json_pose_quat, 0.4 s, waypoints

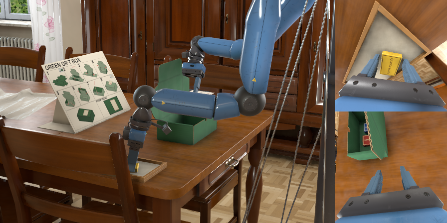R 608 -223 124, -11 54 -84, 98 19 0, 50. L 419 411 30, 17 11 -98, -54 84 0, 64. Base. Camera -587 1659 636, 55 -79 -26, -82 -57 0
{"right": {"position": [0.608, -0.223, 0.124], "rotation": [0.221, -0.609, -0.740, -0.181], "gripper": 0.050}, "left": {"position": [0.419, 0.411, 0.030], "rotation": [0.100, -0.283, 0.954, 0.030], "gripper": 0.064}, "base": [0.000, 0.000, 0.000]}

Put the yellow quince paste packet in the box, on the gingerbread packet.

{"right": {"position": [0.608, -0.224, 0.124]}, "left": {"position": [0.419, 0.411, 0.026], "rotation": [0.101, -0.283, 0.953, 0.030]}}
